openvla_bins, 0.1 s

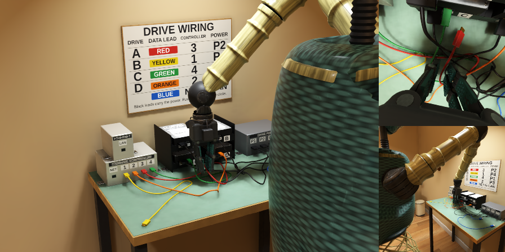R 50 126 1465, 5 97 25, 95 -12 28, 19. Base. Camera 619, -3 -95 -30

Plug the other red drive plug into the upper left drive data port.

127 127 127 128 128 128 0 128 128 128
